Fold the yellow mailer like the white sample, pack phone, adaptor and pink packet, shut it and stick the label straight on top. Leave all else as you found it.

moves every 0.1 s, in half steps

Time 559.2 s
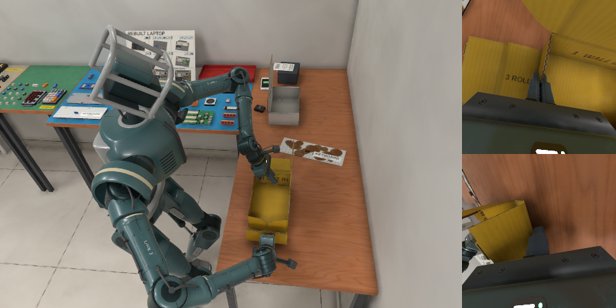C544 R512769409512572569489570429000e445704337 L526769482550586492484500401003e491692555

R503480510
hold
hold
hold
R502482512
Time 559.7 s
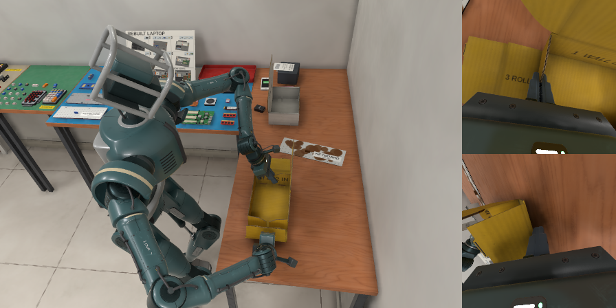C544 R512768410512571570489571430000e445704336 L526769482550586492484500401003e491692555

R504466525
R505462533
R507470535500500500500
R504476529498500500500
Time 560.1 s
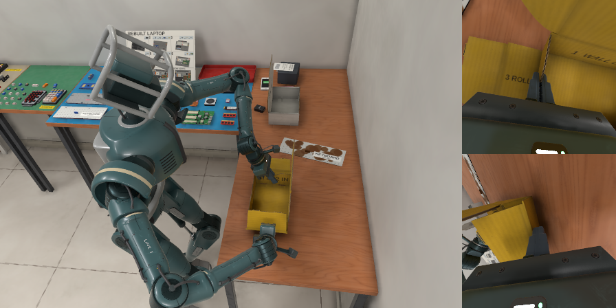C544 R513761415512571570489571430000e447702337 L526769482550586492484500401003e491692555

R505476521496500499516e516482504
R503478519496500501500e516480504
R503478519496500501534
R503486521494500501500
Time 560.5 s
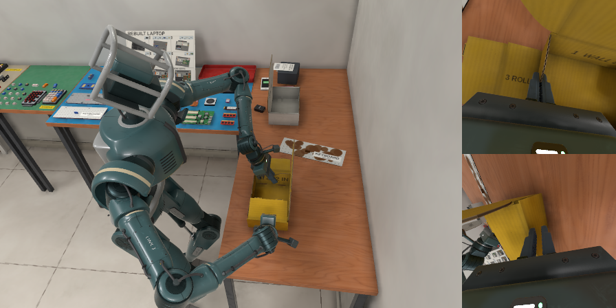C544 R513756420512573567488568428016e450698338 L526769482550586491484499401003e491692555

R507492523488500502534
R508494531481500503500
R509494538477500503523
R507506537473500504500
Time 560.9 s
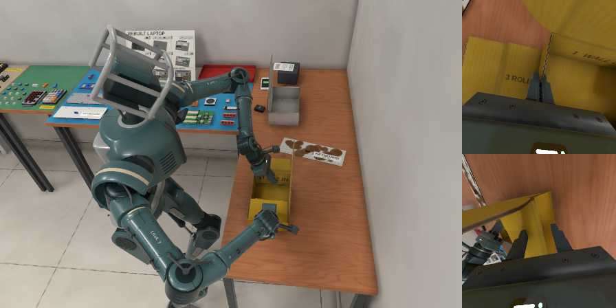C544 R514755426510581558487559420052e458694343 L526769482550586492484500401003e491692555

R506520531469500504506
R505528519468502499500
R505532509466502495496e539478540
R502534502465502489500e535478539
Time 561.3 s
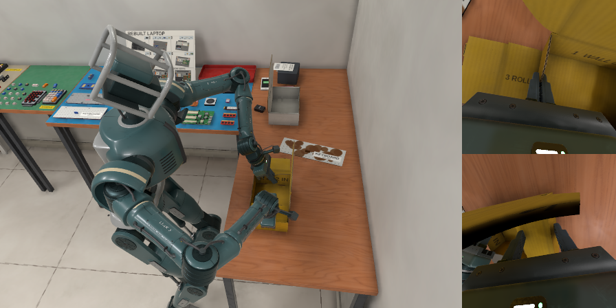C544 R515759430511592537486538409056e467690352 L526769482550586493484501401003e491692554

R502534500466502487493e531480537
R500532498471504488500
R500524498479504491497
R499516496481502489500
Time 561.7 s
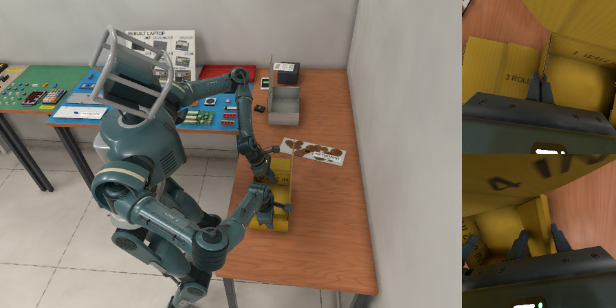C544 R515765430520596517486520403047e473687359 L526769482550586493484501401003e491692554

R499512494481502489495
R499514494480504485500
R499516490479506479491
R496518483481504481500
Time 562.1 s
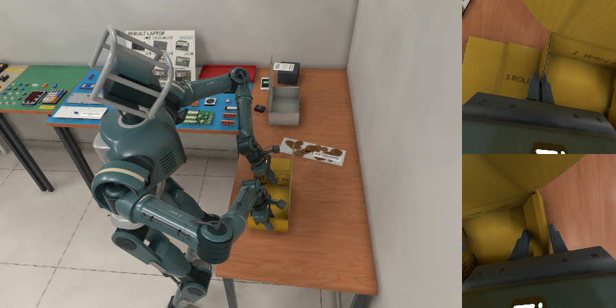C544 R515768429532595502485507401033e476686363 L526769482550586492484501401003e491692554

R497514481488504486500
R498508486493502493500
hold
R499508490498502502466
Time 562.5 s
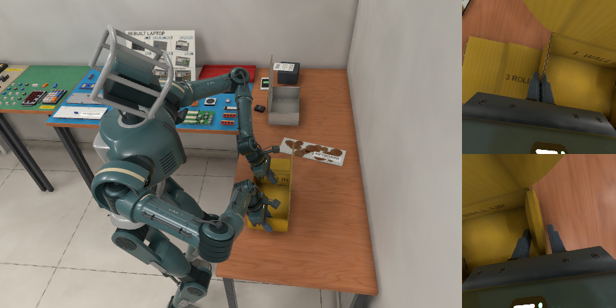C544 R515768427539592497484503401034e476687364 L525769482550586493484501401003e491692554

hold
hold
hold
R501510492493500503500
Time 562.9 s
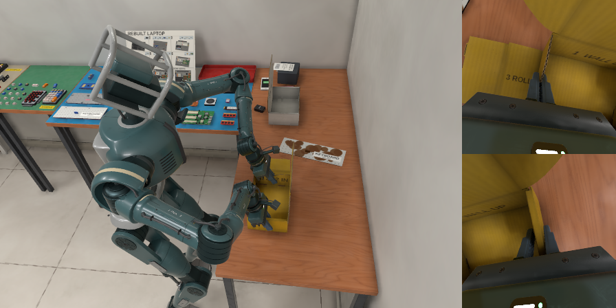C544 R514768427539592498483505402018e475687363 L525769482550586493484501401003e491692554

R501510494
hold
hold
R502510502502500500497
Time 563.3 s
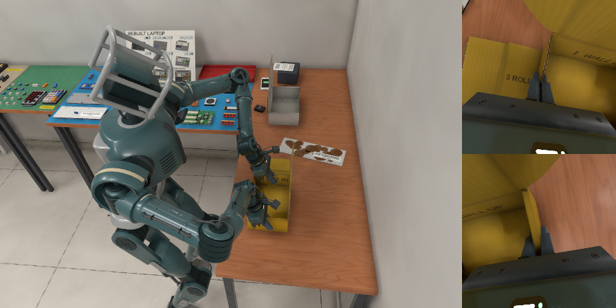C544 R514768426539592494483501401008e476687364 L525769482550586493484501401003e491692554

R502514500501500492500
R502518500499500482500
R500528500497500479508
R498536502499500480500e501528506
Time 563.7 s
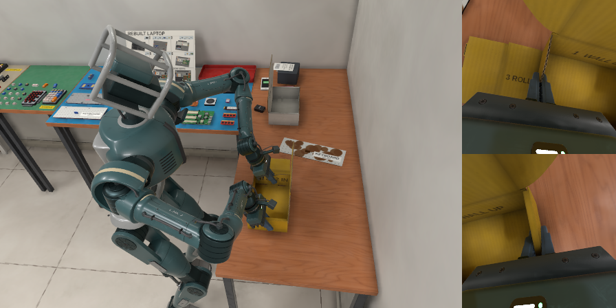C544 R515770426547588493483501401010e476689364 L525769482550586492484501401003e491692554

R498528500e501518506
R498520502501498496510
R498520502500500498505
hold
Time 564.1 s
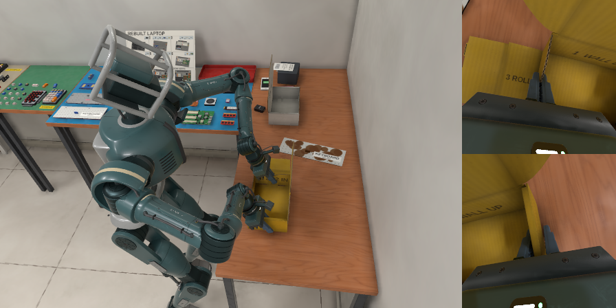C544 R515771426550586493483502401018e476690365 L525769482550586493484501401003e491692554

hold
hold
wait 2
R498518498499498496485 L498508502497502504532
L492498501
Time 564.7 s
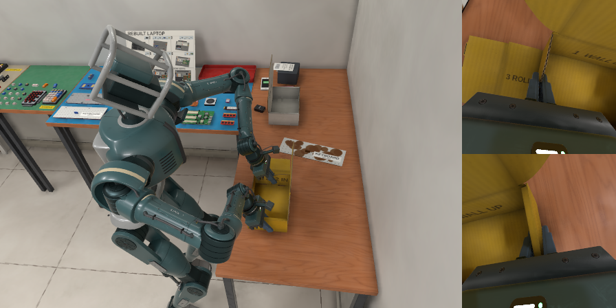C544 R515771426550586493483502401010e476690365 L525770482549587492484500401009e491692554

L479466503
R498518500 L465436507500500500500
R498518500501500496500 L463424515501500504494
L472426526503500510500e479454533
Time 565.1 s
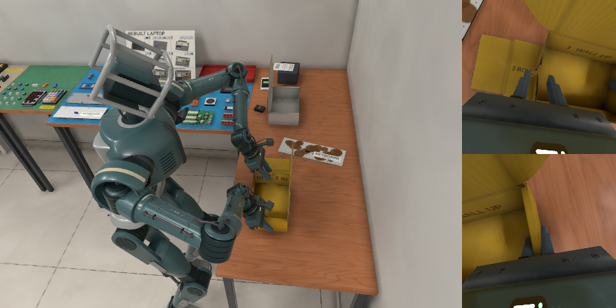C544 R515771426550586493484501401009e476690365 L519758484548587492484500401030e489687559

Re500512502 L498450544505500519500e472454538
L522474558506500529500
L535486564505500533500
L539484564505500533500
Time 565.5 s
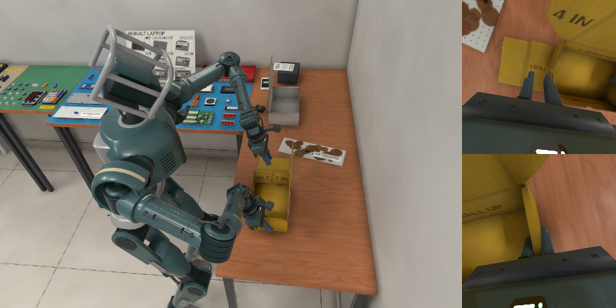C544 R515771426550586493484502401009e476689365 L521750495531595495484500401021e483679567

L537486566507500533500
L537488566507500533480
L532502569506500531500
L530518573504500527500e500502500
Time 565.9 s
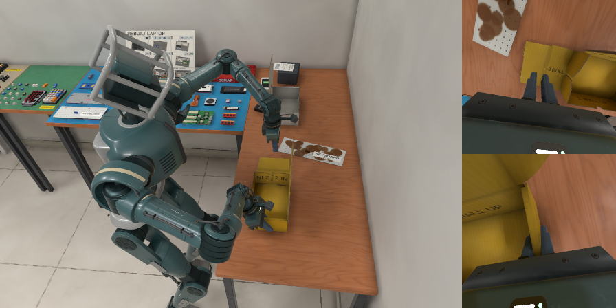C544 R515771426550586493484502401009e476689365 L528748510507600499484500401007e481678569

L522546568504500517500
L516568557
L508586540
L504592525500500500500
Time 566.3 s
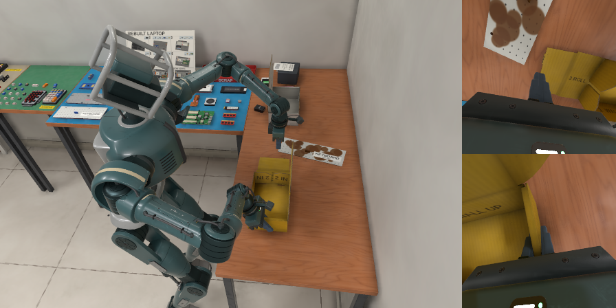C544 R515771426550586493484502401009e476689365 L531761522499600500484500401000e480683570

R498518500 L503584510
L502568502e510520489
L500538498
L502512498
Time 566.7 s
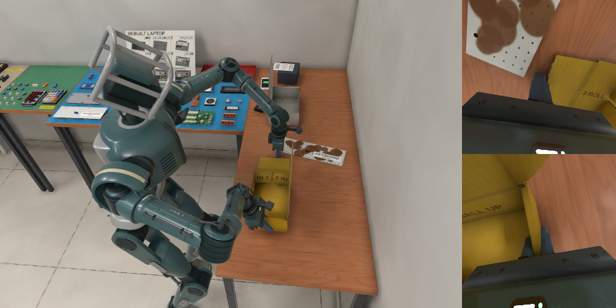C544 R515771426550586493484502401009e476690364 L531774524500600500484500401000e481687568

hold
hold
L495508493
L490504486
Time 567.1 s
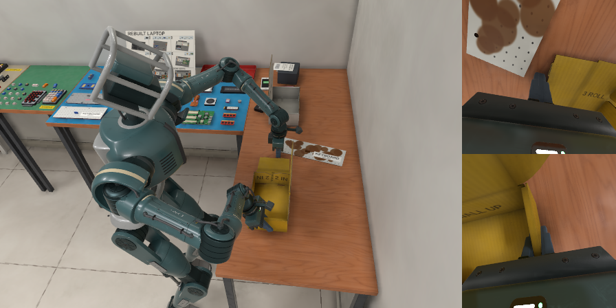C544 R515771426550586493484502401009e476690364 L531774524500600501484501401000e481687568

L489504478
L491502477498500502500
L494498483492500503500
L496492485483500504500
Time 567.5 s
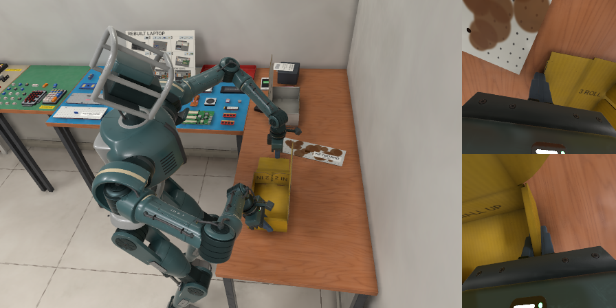C544 R515771426550586493484501401009e476690364 L530774522499600498485498401000e481687568

L496484485473500504500
L498476484465500507500
L498474484460500508500
L497476479461502506500
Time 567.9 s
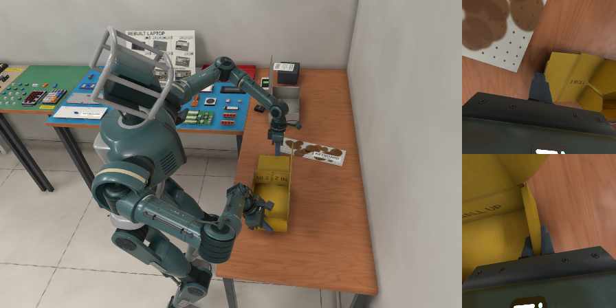C544 R515771426550586493484501401009e476690364 L530770520495597474485474405000e476689573

L496478475461502506500
L496480471461500506500
L493486463460500508500e491512505
L493492452460500508500e496516499
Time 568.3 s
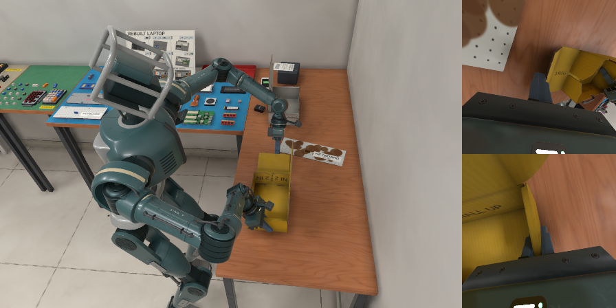C544 R514771425550587493483501401009e476689364 L529766515491586449487448415000e473691576

L493504450461500506500e503522494
L493514452465500505500e505532491
L494526461475500504500
L493534463
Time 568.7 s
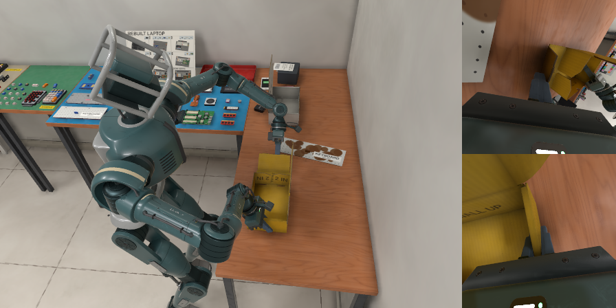C544 R514771425549587492483500402009e476689364 L529768509490573432489431428000e473696575

L490538456
L487534452502502502500
L484532455
hold
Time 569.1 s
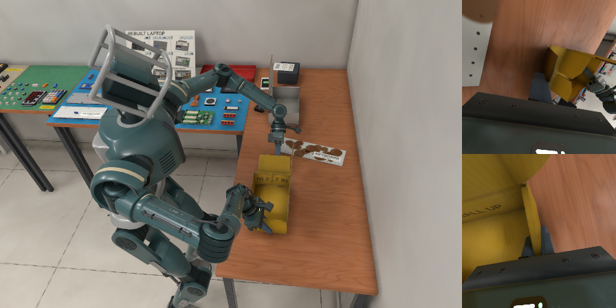C544 R514771424549587491482500402009e476689364 L529769508492573432489432428000e473697574

hold
hold
hold
hold
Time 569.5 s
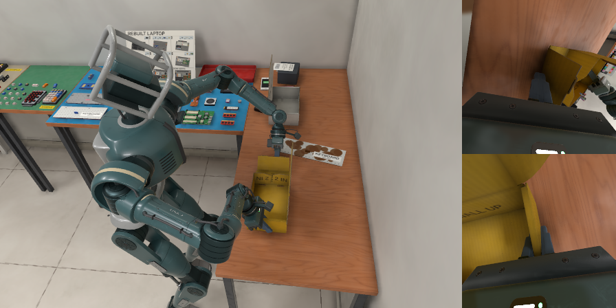C544 R514771425549587492483501401009e476689364 L527772504490573433489432428000e475699573

hold
L496488485498502502500
L495474481496502501500
L494460473
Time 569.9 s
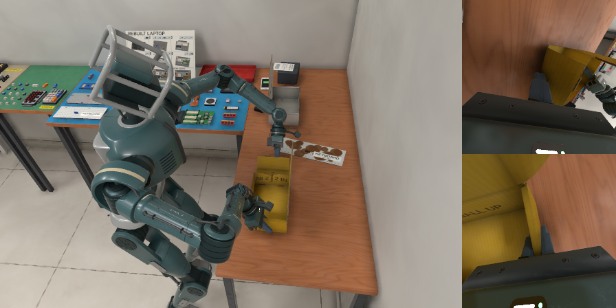C544 R514771425549587492483501401009e476689364 L527769503490572432489431429000e474698573

L492458469498502502500
L492458460
L490464456
L491470452e513484492
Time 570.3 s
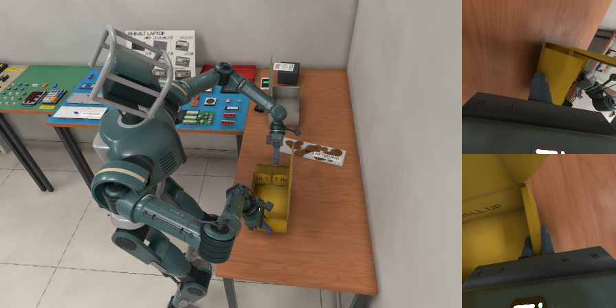C544 R514771425549587492483501401009e476689364 L526760495489572431489430429000e475695573

L490476454
L492490469
L494502485
hold
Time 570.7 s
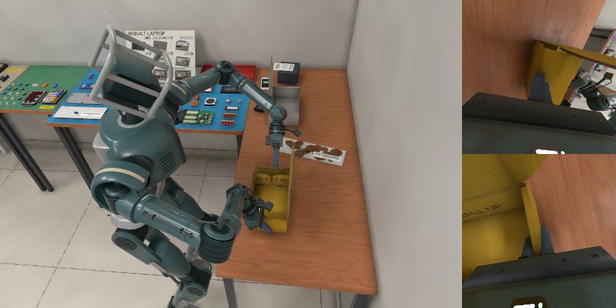C544 R514771425549587492483501401009e476689364 L525756490490571431489430429000e476693572

hold
L494510489495502503500
L493510481492502503515
L492514475498502502500
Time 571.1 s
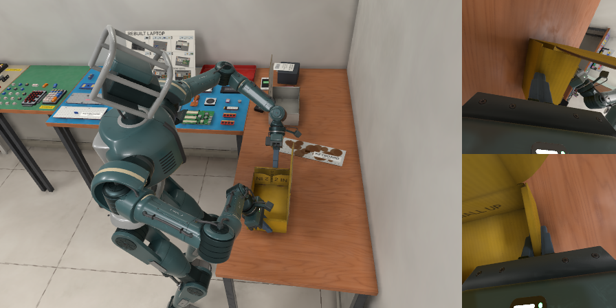C544 R514771425549587492483501401009e476689364 L525755488489568428489427433003e476694572

L490518472508502501530
L489514476518502501500
L490504482527502498525
L493498477529500496500
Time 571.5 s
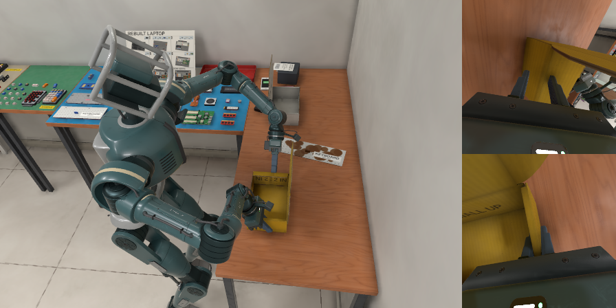C544 R514771425550587493484501401009e476689364 L523756484490577438488437423044e480692570

L495496465527500496518
L493508463529502496500
L494522469531502496504e541470451
L499532482532500490500
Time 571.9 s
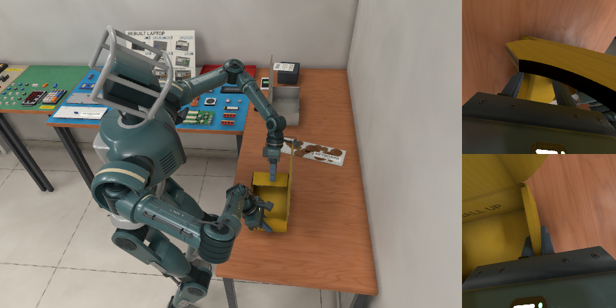C544 R514771425550587493484501401009e476689364 L522759476493589455486455412059e487686561

L501534492531498482495
L502534500529498478500
L502534502527498478490
L502530502523498481500
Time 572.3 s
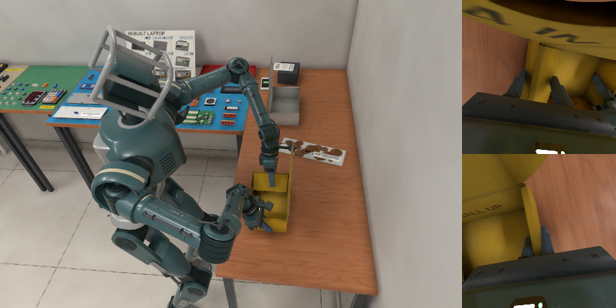C544 R514771425550587493484501401009e476689364 L522764477509597476482477404049e492680554

L500524500516498484500
L502518502512498486500
L501518504512498486490
L501518508513496480492
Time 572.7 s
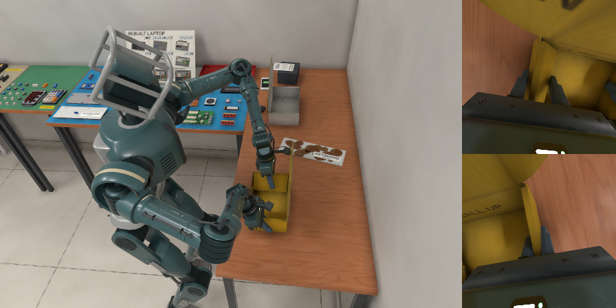C544 R514771425550587493484501401009e476689364 L523767478522597487482490402040e494679549

L499518506512496475490
L502518514509496477500
L501516518506498485497
L502512514503498492500
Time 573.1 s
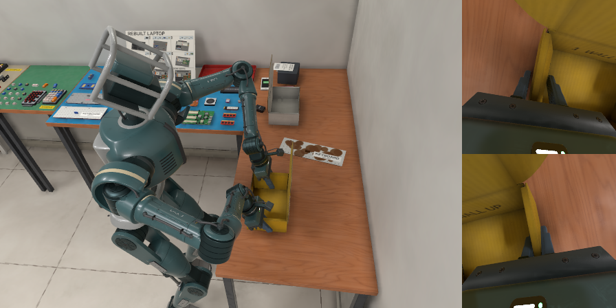C544 R514771425550586493484501401009e476689364 L523770480536593493484499401034e495681548

hold
L503506505502500500500
L503506505502500502466
hold
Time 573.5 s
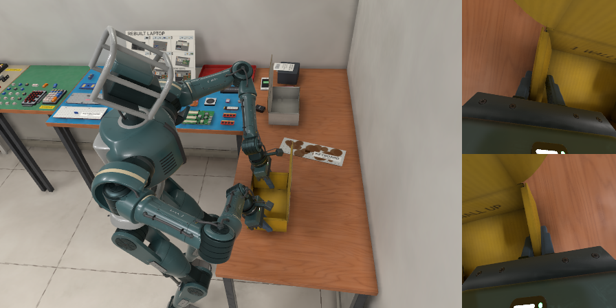C544 R514771426550587493484501401009e476689364 L522770480537593493484499401028e495681548

hold
hold
hold
hold
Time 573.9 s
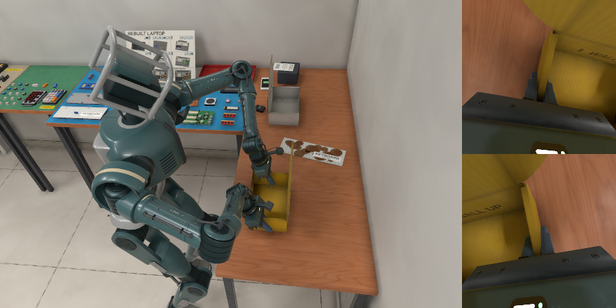C544 R514771426550587493484501401009e476689364 L523770482537593495485501401009e495681548

hold
L501510494497502492497
L500514498494502483500
Re501516506 L500524498493502479500e497526506
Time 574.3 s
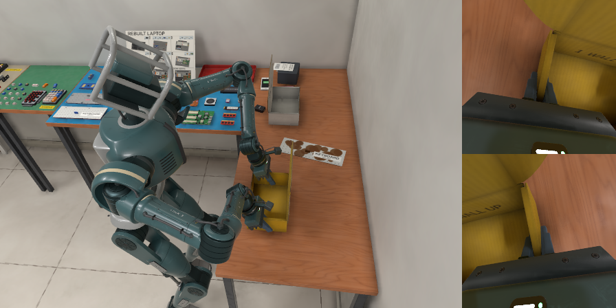C544 R514771426550587493484501401009e476689364 L524770482544590494486501401010e495682549

L496534497495502481508e500530502
L494534497495502489500
L494524497496504497510
L494524497496504497505
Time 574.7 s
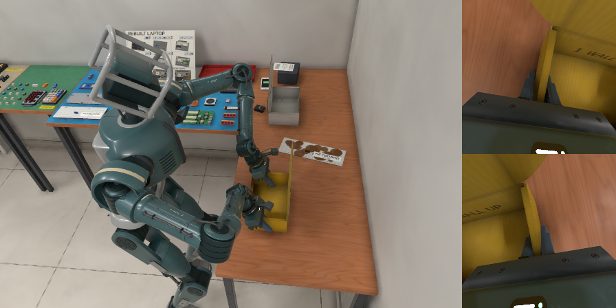C544 R514771426550587493484501401009e476689364 L524772481549587492484499401020e495684549

hold
L495522503501500496500
hold
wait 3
R504510501501502494505 L498512502501500494495
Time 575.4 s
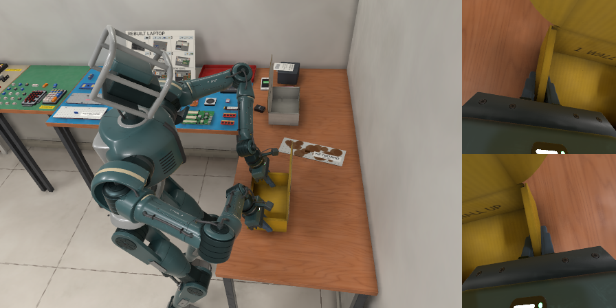C544 R514771426550587493484501401009e476689364 L523772481548587492484499401015e495684549

R502502500 L497506504
L498504502499500494495
R505502505 L499506504499500494497
R520502527 L515506522499502496500e483516534
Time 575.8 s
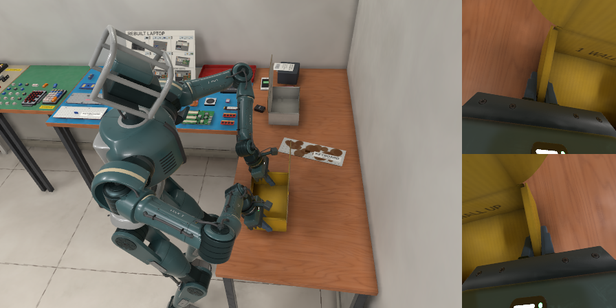C544 R514771426551586493484501401009e476690364 L523771482549587493485501401010e495684549

R537502554 L532508547498502498497e470518554
R543502569 L541508563e468504554
R543500569 L541508563
R537500562 L539508554497502495500e467508546
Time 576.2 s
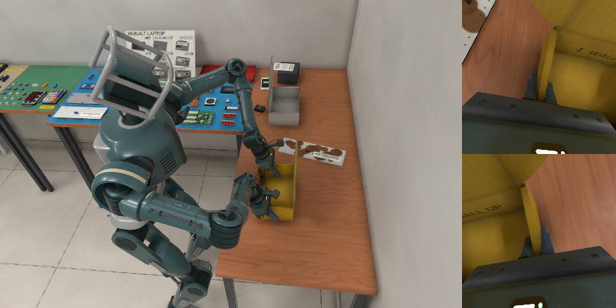C544 R523771438551586493484501401009e481692375 L531771495549587493485501401009e489684559

R535500554 L534506545e470514540
R521500535 L518508527e480516523
hold
hold
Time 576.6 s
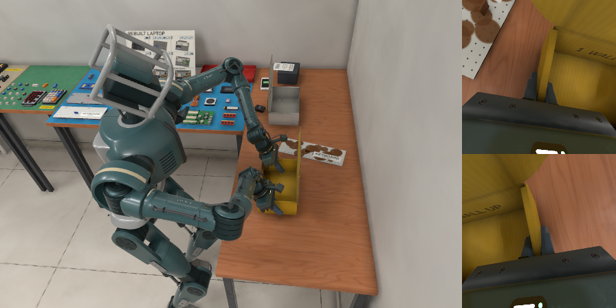C544 R526771443552585493484501401009e483692382 L534771500550587493485501401009e485685564

L502508498
R503500507502502500517 L502508498496502497517
hold
hold
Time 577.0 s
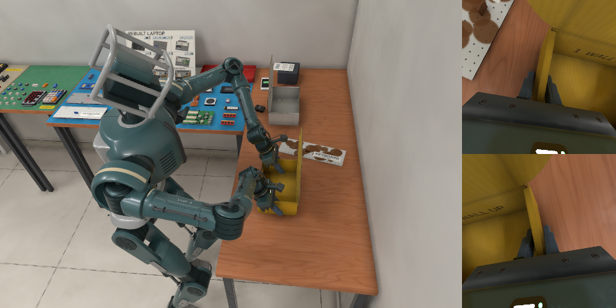C544 R526770444551585493484501401024e483692382 L535771500550586492484500401026e485686564

hold
R500496500500500500514 L500500502500500500514
R496460499502498502500 L501462504502500502500
R492420499501498506515e499448480 L501420504501498506525
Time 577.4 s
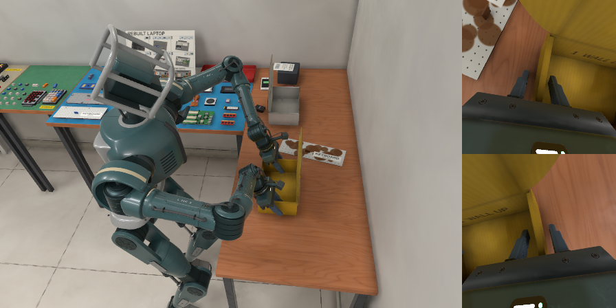C544 R526765444550586494484502401044e483691381 L535766500548587492484500401045e484684565

R491402493501496518500 L497400508503494519500
R491410480502490527500 L489410517504492529500
R488440456499480522500 L477442533502484531500
R479470434496472514500e468468429 L465472547498476528500e472478524
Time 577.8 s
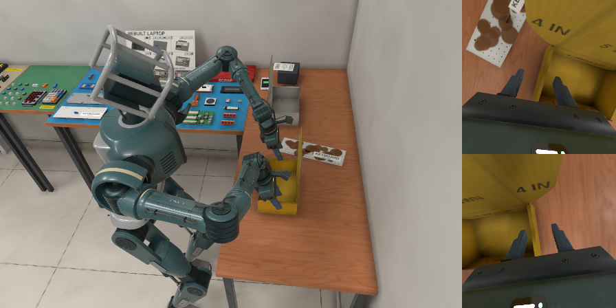C544 R523748437538593498495500400050e480679372 L531750505531595497494499400060e481674568

R475486424495466507500e459476421 L458488554498470526500e467490532
R476492418493464505500e453484420 L455492558499468524500e463502535
R476494418493466505500e448488424 L455492556499470522500e463504531
R474494417493466507500 L455492558499470522500e459500532
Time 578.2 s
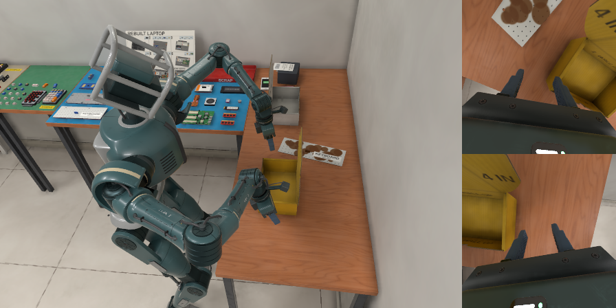C544 R517746420534594503521496402050e470675355 L521748517514599500517498402060e473673575

R473494419493464507500 L455492558499468522500
R474494417493464505500 L457494560497468522525
R474494417493464505500 L458496567498466516500
R473494419491464505500 L461500573501464510500
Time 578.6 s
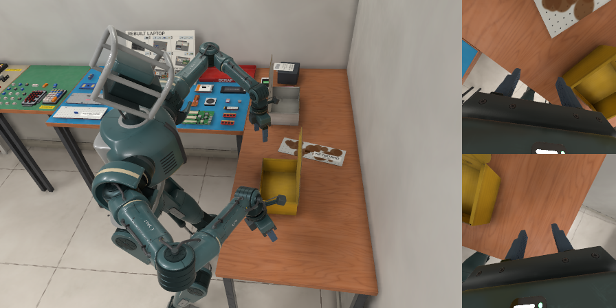C544 R511745403529595508546493412050e456674341 L512746531501600500542499409077e462676583

R473494419491466505500e432494454 L463504575501462506500
R474494417493466507500 L464506578500462502500
R474492417493464507500 L464506578500462500500
R474492417493464505500 L466506578502462500500
